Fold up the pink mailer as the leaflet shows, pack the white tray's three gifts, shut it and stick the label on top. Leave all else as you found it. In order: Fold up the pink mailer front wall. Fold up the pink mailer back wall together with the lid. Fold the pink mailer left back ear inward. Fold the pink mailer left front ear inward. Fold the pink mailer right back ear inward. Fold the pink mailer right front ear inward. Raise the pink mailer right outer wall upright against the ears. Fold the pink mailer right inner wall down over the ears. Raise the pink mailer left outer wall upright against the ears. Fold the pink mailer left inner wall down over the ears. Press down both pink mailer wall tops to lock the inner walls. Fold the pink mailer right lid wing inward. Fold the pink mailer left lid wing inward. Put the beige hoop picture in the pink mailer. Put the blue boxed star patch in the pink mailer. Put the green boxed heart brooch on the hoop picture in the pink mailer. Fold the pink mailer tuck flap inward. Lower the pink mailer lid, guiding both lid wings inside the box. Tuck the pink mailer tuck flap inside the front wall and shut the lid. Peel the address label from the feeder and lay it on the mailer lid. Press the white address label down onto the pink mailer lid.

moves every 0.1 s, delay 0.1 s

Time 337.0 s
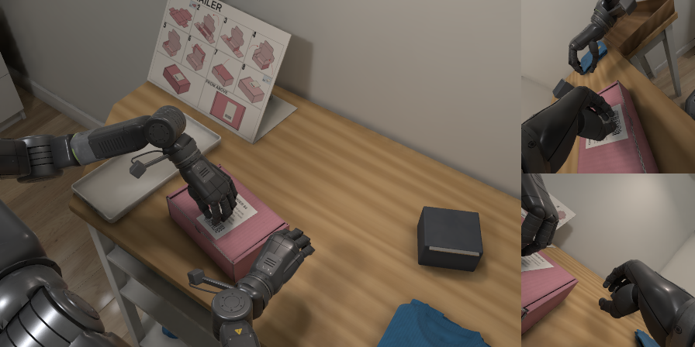C548 R509733410536574556541433562020t515529624i521564625m504564625r487565621l472567609e498695292 L469739437506600499423505563008t515464624i521442626m504442626r487442622l473439609e376716458

R499499502
hold
R498499501
hold
hold
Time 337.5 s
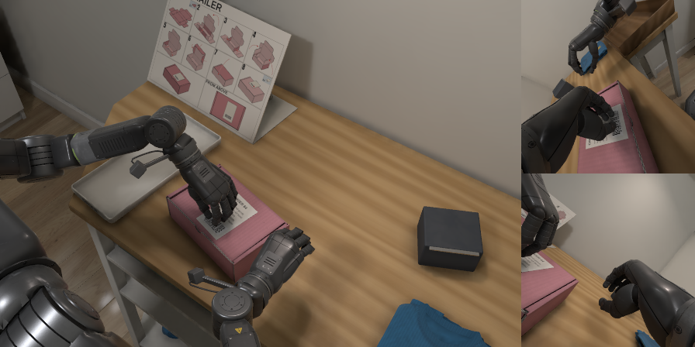C548 R509733410536574556541433562020t515529624i521564625m504564625r487565621l472567609e498696292 L469739437506600499423505563008t515464624i521442626m504442626r487442622l473439609e376716458

hold
Rt500494500i500506500m500507500r500507500l500507500 L501492503496497495500t500505500i500495500m500495500r500495500l500495500
Rt500488500i500512500m500513500r500512500l500512500 L501484506491494491500t500511500i500490500m500489500r500491500l500491500
Rt500484500i500516500m500517500r500516500l500515500 L496476513488491487500t500516500i500485500m500486500r501488500l500489500
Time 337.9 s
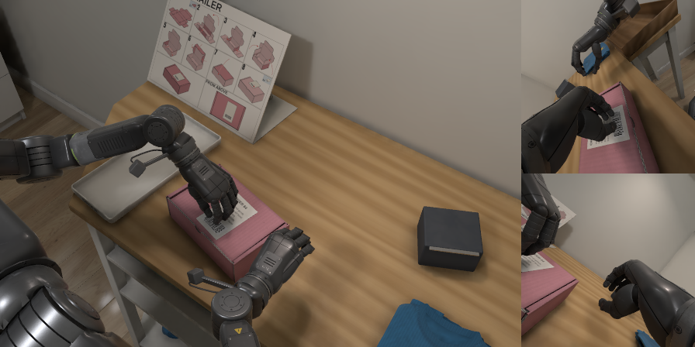C548 R509733410536574556541433562037t515521624i521573625m504573625r487574621l472576609e498696292 L470735438514599492420516558022t515471624i521435626m504435626r487435622l473433609e374717458

Rt500487500i500513500r500513500l501509500 L489473519487490487500t500518500i500483500m500484500r500486500l500487500
Rr500507500l501505500 L474475527491493491500t500515500i500485500m500485500r500483500l500485500
Rm500502500l500504500 L461481532496497496500
L455484534l500494500
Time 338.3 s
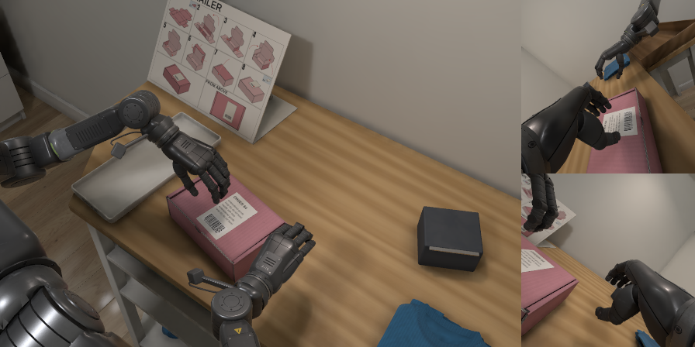C548 R509732410536574556541433562057t515511624i521583625m504582625r487583621l473585609e498696292 L459726448527595484418531549056t515488625i521418626m504418626r487417622l473416609e361719460

L453485535l500497500
L453485535
L456486534
L463488528
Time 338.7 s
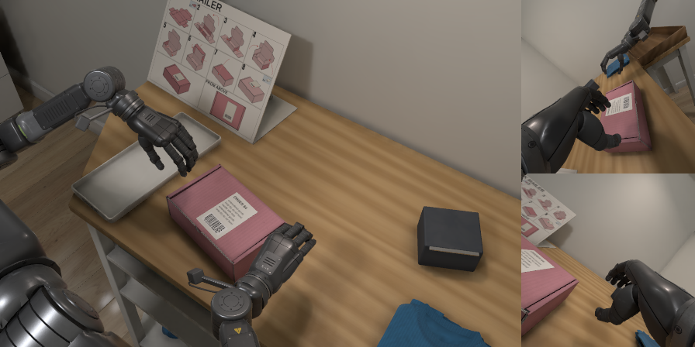C548 R509732410536574556541433562057t515511624i521583625m504582625r487583621l473586609e498696292 L443721461527595484419531549057t515489624i521417626m504417626r487416622l473414609e344714465

L473491520
L485495511
hold
hold
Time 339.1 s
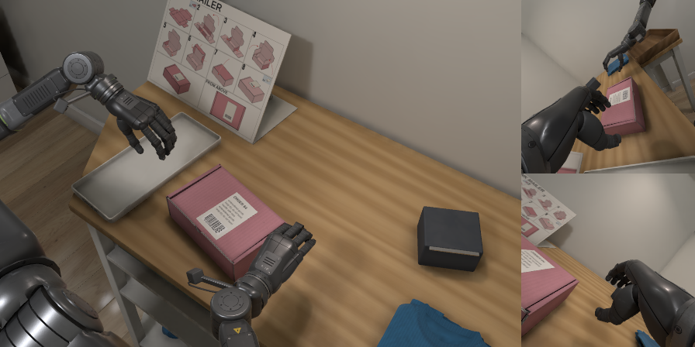C548 R509732410537574556541433562057t515511624i521583625m504582625r487583621l473586609e498696292 L435719466527595484419531549057t515489624i521417626m504417626r487416622l473414609e338712466

hold
hold
hold
L500500500
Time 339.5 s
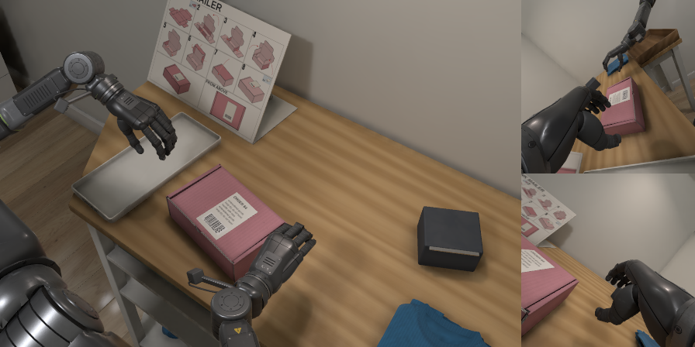C548 R509732410536574556541433562057t515511624i521583625m504582625r487583621l473586609e498696292 L436719466526595484418531549057t515489624i521417626m504417626r487416622l473414609e339712466

hold
hold
hold
hold
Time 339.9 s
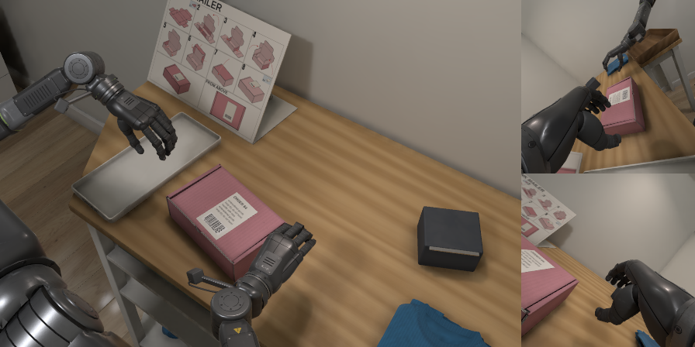C548 R509732410536574556541433562057t515511624i521583625m504582625r487583621l473586609e498696292 L436719466526595484418531549057t515489624i521417626m504417626r487416622l473414609e339712466

hold
hold
hold
hold
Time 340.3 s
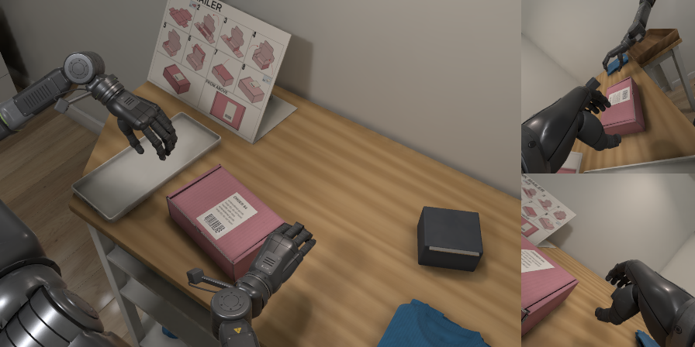C548 R509732410536574556541433562057t515511624i521583625m504582625r487583621l473586609e498696292 L436719466526595484418531549057t515489624i521417626m504417626r487416622l473414609e339712466

done
